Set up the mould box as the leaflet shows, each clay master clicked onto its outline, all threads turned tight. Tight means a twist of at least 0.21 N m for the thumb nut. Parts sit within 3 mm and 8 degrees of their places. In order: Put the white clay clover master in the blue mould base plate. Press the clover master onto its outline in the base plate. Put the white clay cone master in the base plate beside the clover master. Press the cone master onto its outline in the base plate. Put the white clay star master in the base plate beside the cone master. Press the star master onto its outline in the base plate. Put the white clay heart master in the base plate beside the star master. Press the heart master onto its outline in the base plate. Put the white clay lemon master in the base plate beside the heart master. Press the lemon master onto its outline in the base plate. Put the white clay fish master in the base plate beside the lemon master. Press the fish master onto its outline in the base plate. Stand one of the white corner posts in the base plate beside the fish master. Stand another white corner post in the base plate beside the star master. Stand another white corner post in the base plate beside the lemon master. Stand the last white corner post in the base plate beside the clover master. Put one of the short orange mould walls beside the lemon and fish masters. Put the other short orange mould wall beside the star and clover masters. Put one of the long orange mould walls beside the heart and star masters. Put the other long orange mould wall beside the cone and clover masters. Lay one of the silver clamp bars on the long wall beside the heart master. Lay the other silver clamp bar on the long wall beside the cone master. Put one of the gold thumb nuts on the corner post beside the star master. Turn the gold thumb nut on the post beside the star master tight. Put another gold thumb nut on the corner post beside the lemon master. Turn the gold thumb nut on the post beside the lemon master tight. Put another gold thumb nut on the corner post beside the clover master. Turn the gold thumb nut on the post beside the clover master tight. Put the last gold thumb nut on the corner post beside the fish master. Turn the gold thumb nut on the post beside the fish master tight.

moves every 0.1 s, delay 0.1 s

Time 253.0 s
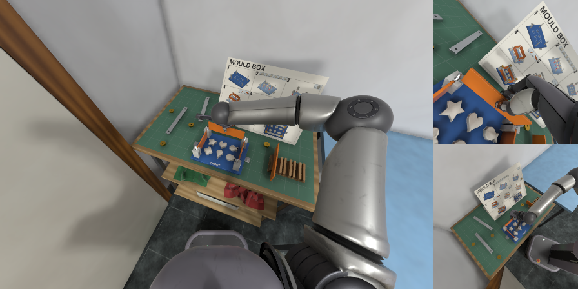C554 R511617355496600503543499590001t513532605i520544606m505546606r492536547e565548298 E500554

R500506499
hold
hold
R499500499t502510496i499497498
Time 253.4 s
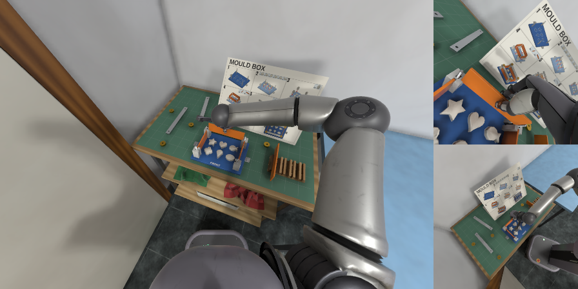C554 R511619355496600503543499590001t513532605i520545606m505546606r492536547e565548298 E500554

hold
hold
hold
R499507500
R499515500
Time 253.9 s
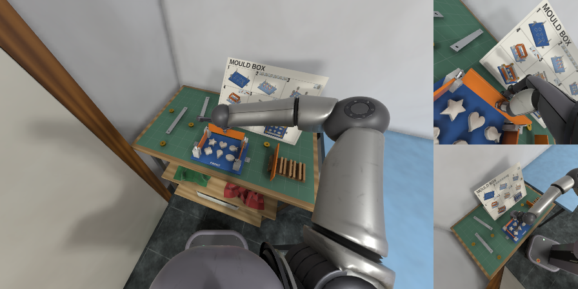C554 R511619355496600503543499590001t513531604i520544606m505546605r492536547e565548298 E500554

R500523500e497513506
R500525500e498515506
R500522500
R500516499
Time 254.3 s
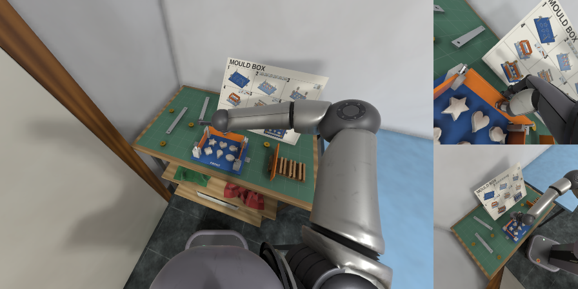C554 R511626355496600503543499590001t513531604i520544606m505546605r492536547e564552300 E500554

R499510499
hold
hold
hold
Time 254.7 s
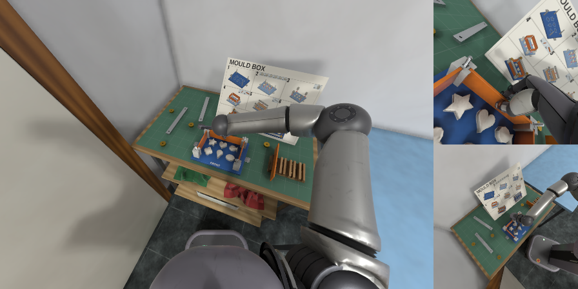C554 R511630355496600503543499590001t513531604i520544606m505546605r492536547e563554300 E500554

hold
Rt502508498i500499499m500498499
Rt501503499m500499500
Rt500499500i500501500m500501500
Rt500498500i500503501m500502500
Rt500497500i500504501m500504500
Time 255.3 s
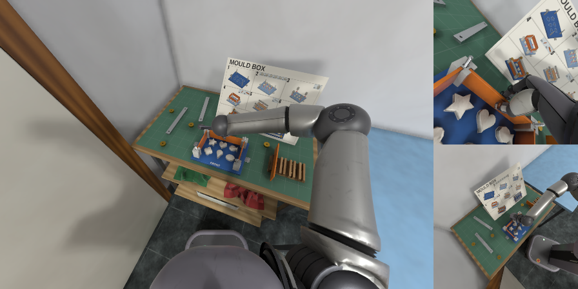C554 R511630355496600503543499590003t513529605i520543606m506546606r492536547e563554300 E500554

Rt500497500i500506501m500505500
Rt500493500i499513500m500507500r500499504
Rt500496500i500513500r500498505
Rt500498500r500498506
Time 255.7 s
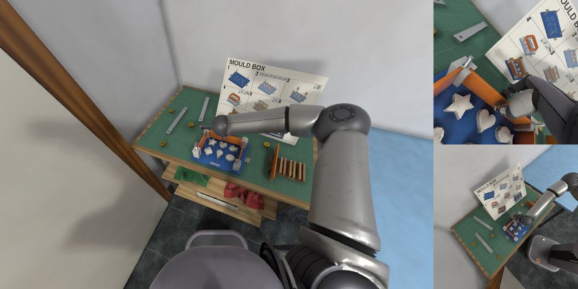C554 R511630355496600503543499590014t512525605i519551607m506552605r492535549e563554300 E500554

Ri501502499r500499505
Ri501498499
Rr500500502
hold
Rr500500501
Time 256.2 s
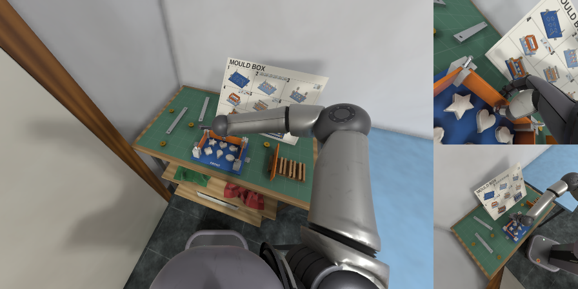C554 R511630355496600503543499590018t512524605i520555606m506555605r492534555e563554300 E500554

R500497499
R500487499
R501476499500499499500
R505465496501494499500
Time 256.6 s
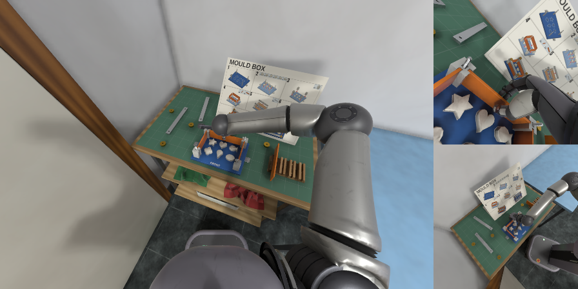C554 R511628355496600503543499590018t512524605i520555606m506555605r492534555e563553300 E500554

R511461492501489499500
R518467488501483499500e536486477
R523477485501479499500
R525487484502476499500
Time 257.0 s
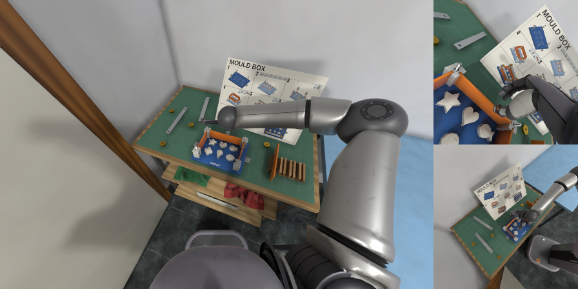C554 R515617353497600504532498595018t512524605i520555606m506555605r492534555e570547296 E500554

R525493483502475500500
R525497482502475500500
R525499482502475500500
R525499482502475500500
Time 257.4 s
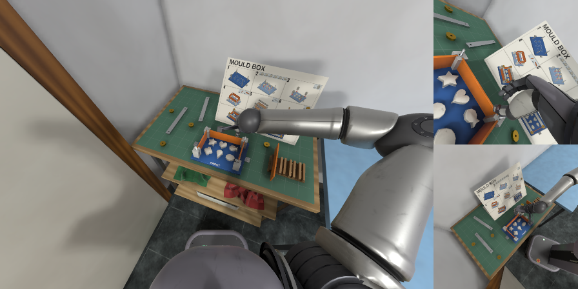C554 R524615347496600505502495600018t512524605i520555606m506555605r492534555e587548284 E500554

R526500483502475500500
R525499483502475500500
R526500483502475500500
R526499483502475500500
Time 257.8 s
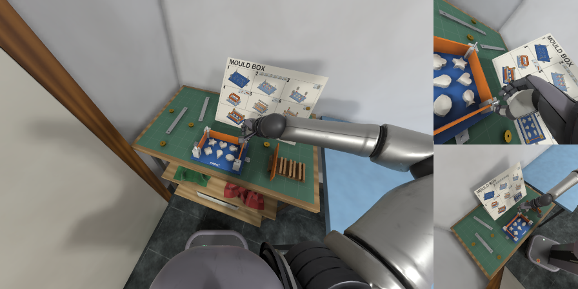C554 R532615342495600506475493597018t512524605i520555606m506555605r492534555e598552272 E500554

R526499483502475500500
R526499483502474500500
R525500483502474500500
R525500484502474500500
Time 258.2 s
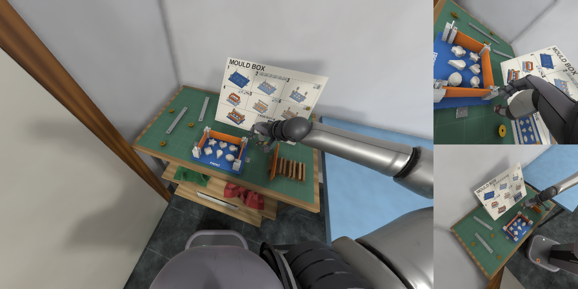C554 R540615337493600506453492588018t512524605i520555606m506555605r492534555e604556263 E500554

R525499484502475501500
R526499484502475501500
R526499483502474501500
R526500483502474501500
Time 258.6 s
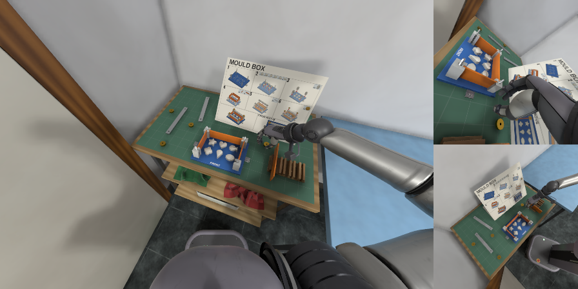C554 R548615333491599505432490572018t512524605i520555606m506555605r492534555e608564254 E500554

R525501483502474501500
R525504484502474501500
R524507485501475501500
R521512487501479502500
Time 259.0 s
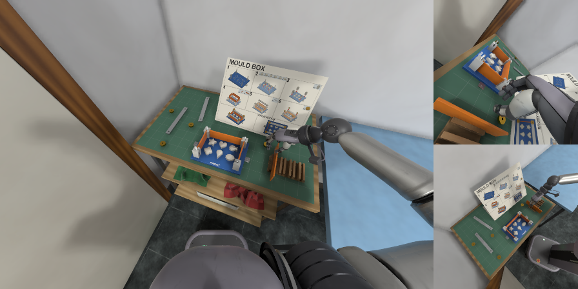C554 R557616327488599504413488548018t512524605i520555606m506555605r492534555e610569248 E500554

R516515489501483501500
R510516493501489501500
R505514496
R502509499
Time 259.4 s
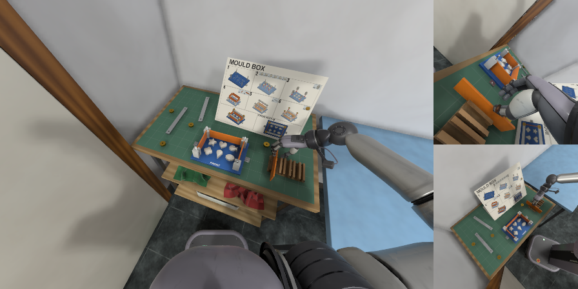C554 R562621324486599503407486534018t512524605i520555606m506555605r492534555e610570247 E500554

R500506500
R499504500
hold
hold
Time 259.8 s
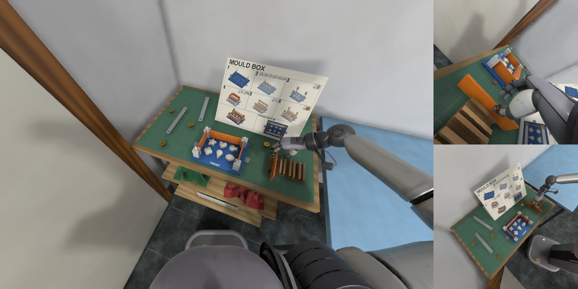C554 R562623324486599503407486533018t512524605i520555606m506555605r492534555e610570248 E500554

hold
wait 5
R499508501
R498517501t500505500i500495500m500495500
R498521501499499499500t500506500i500494500
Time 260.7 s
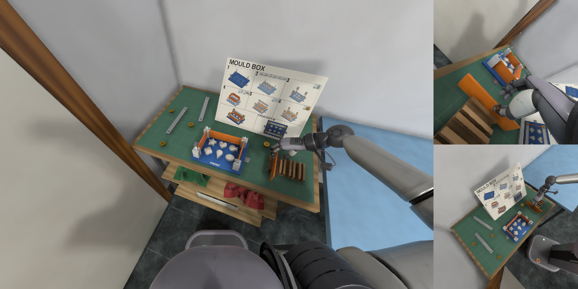C554 R562625324486599503407486533017t512524605i520554606m506554606r492534555e610570249 E500554

R499520500t500506500i500494500m500494500
R499513500t500506500i500494500m500494500
R499508500500500500500t500506500i500494500m500494500
R499503500t500506500i500494500m500494500
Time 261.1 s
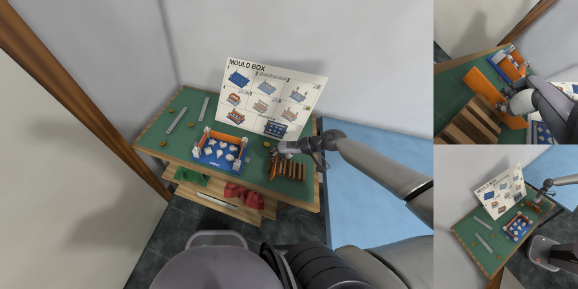C554 R562630324486599502406487533003t512531605i520547606m506547606r492534555e609569251 E500554

Rt500503499i499497499m500498499
Rt501508497i499496498m499497498r500500499
Rt501511496i498495497m499496497r500500497
Ri499498498m499497498
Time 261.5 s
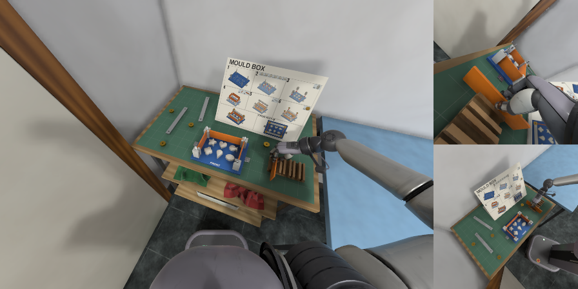C554 R562630324486599502407486533001t512531605i520544606m505545605r492534554e609569251 E500554

Rt501511496i499498498m500498499
R499498500i500498498r500500498
R499489500
R498477500
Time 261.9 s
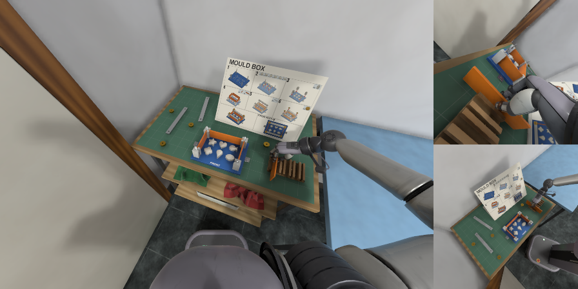C554 R562630324486599502407487533001t512531605i520544606m505545605r492534552e609569250 E500554

R495460500500498500500i499498498r500500498
R490448500500494500500
R477447501500484500500i499499498r500500498
R464454502500474500500e489473534
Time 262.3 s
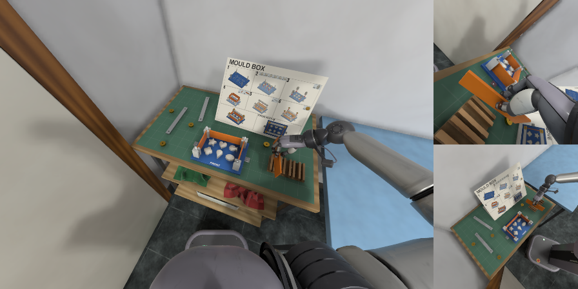C554 R559616325486599501405486527001t511531605i519544606m505546605r492534550e609567251 E500554

R452468503500466500500t503511496r500501498e482469548
R446482503500461500500
R442492503500459500500t502509497i499496499m500496498
R441497503500458500500
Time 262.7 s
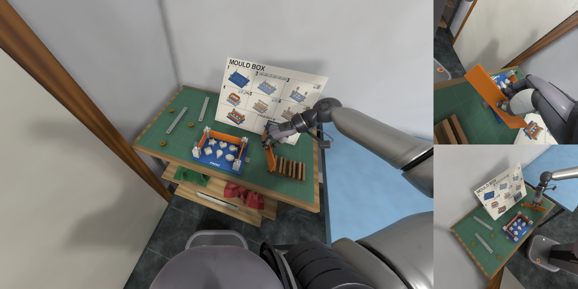C554 R544608325487599496401487489001t513533604i520547606m506546606r492535548e602557266 E500554

R441499503500459500500t501508498i499494498r500501499
R441499502500459501500
R441500502500459501500
R441500502500459501500
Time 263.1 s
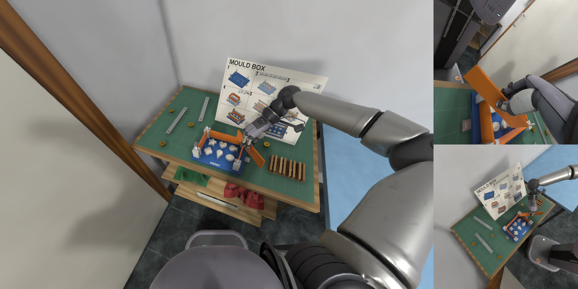C554 R526608326490599491416487447001t512532605i520545605m506546605r492536547e588553285 E500554

R442500502500459500500
R444500502500461500500
R449501501500465500500
R456502500500470500500
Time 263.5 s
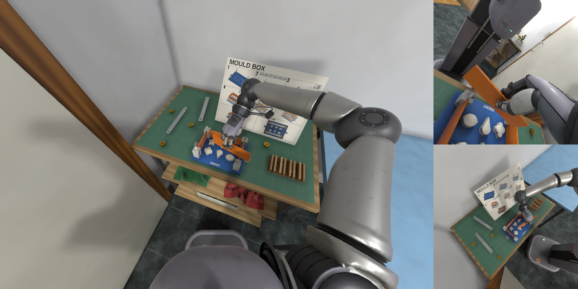C554 R509609326495599487446487417001t512532605i520545605m506546605r492536547e567553298 E500554

R467503499500477500500
R478503499500485500500
R488503499501491500500
R493502500501495500500
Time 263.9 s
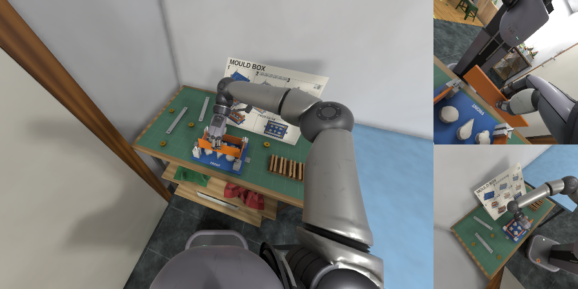C554 R501610326498599486464486408001t512532605i520545605m506546605r492536547e556555302 E500554

hold
R497501500500498500500
R498500499t501509497i499496499m499496498
hold
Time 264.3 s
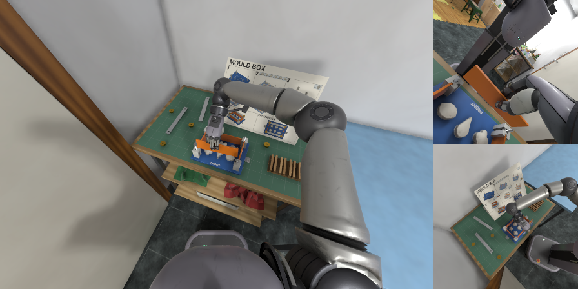C554 R500610327498599487467487407001t512532605i520546605m506546605r492536547e554555303 E500554

hold
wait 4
R500499498
hold
hold
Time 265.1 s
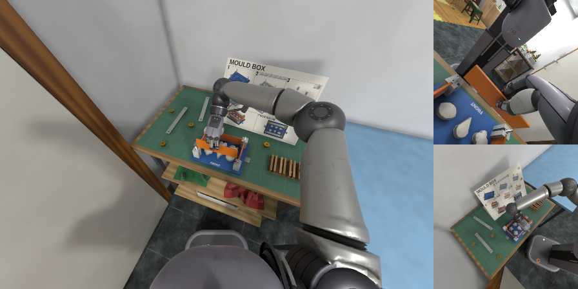C554 R500610326498599486467487406001t512532605i520546606m505546605r492536547e554555303 E500554

hold
hold
R499507499502500500500e504505500
R499513499504500501500
R499517498505500501500
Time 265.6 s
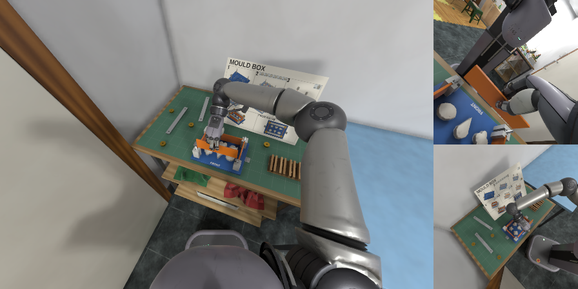C554 R500611326498599487467487406001t512532605i520546606m505546605r492536547e555556303 E500554

R499516498505500501500
R499512498
R499508499
R500506499501500500500
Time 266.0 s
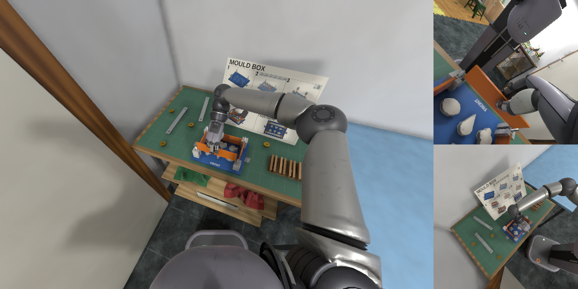C554 R500616326497600492467491406001t512532605i520546606m505546605r492536547e556557303 E500554

R500506499
R500506499
R499506499
hold
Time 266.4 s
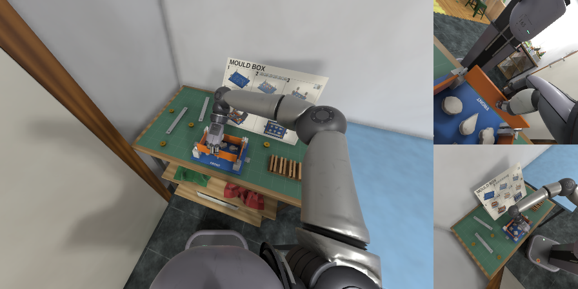C554 R500619326497600492467492406001t512532605i520546606m505546605r492536547e556558303 E500554

hold
hold
hold
R499507499
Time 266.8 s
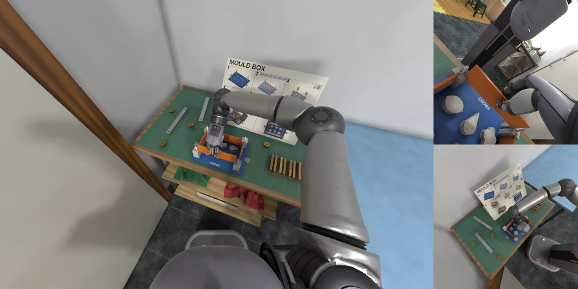C554 R500619326497600492467492406001t512532605i520546606m505546605r492536547e556558303 E500554

R499515499
R500523499
R500525499
R500522499
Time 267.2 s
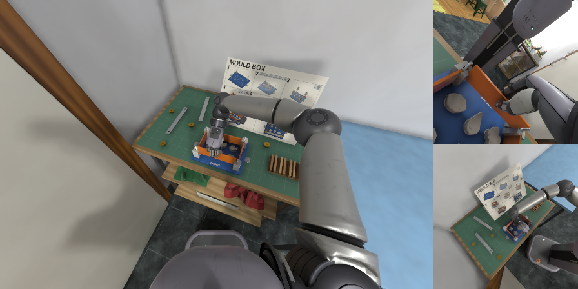C554 R500625326497600492467492406001t512532605i520546606m505546605r492536547e556561304 E500554

R499516499
R499509499
R499504499
hold
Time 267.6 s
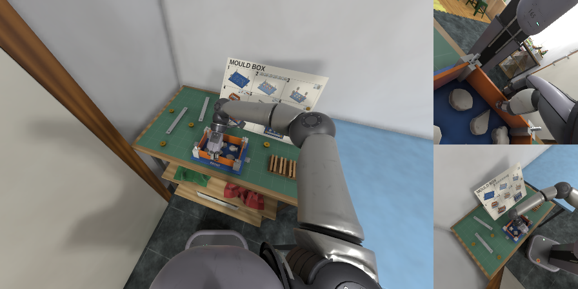C554 R500629326497600492467492406001t512532605i520546606m505546605r492536547e555563304 E500554

hold
hold
Rt500506498i499496499m500497499
Rt500502499i500499499m500499499
Rt500499500i500501500m500501500
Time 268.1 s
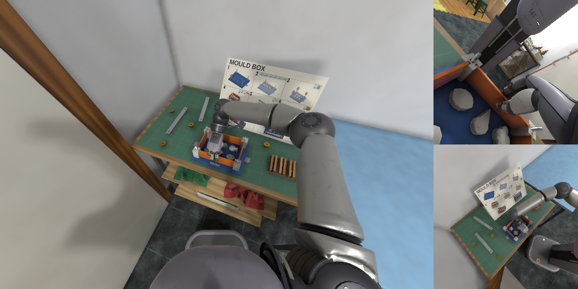C554 R500630326497600492467492406002t512532605i520546606m505546605r492536547e555563304 E500554

Rt500498500i500503500m500502500
Rt500497500i500504500m500504500
Rt500496500i500505500m500505500
Rt500494500i500507500m500507500r500499504
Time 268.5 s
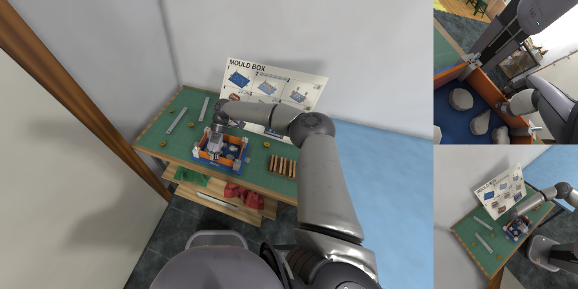C554 R500630326497600492467492406008t512529605i520550606m505550605r492536547e555563304 E500554

hold
Rm500503500r500500505
Rr500499505
hold
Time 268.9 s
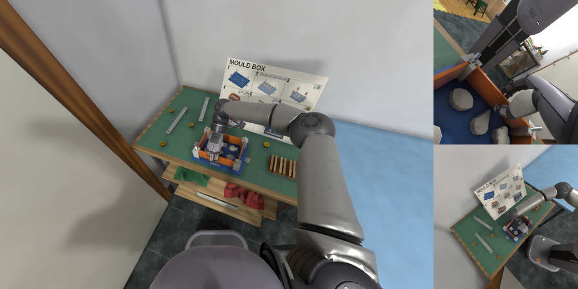C554 R500630326497600492467492406018t512524605i520555606m505555605r492535552e555563304 E500554

Ri500499500r500499503
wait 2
R499497499
R499488499
R499476499501501500500t501497500i500503500m500503500
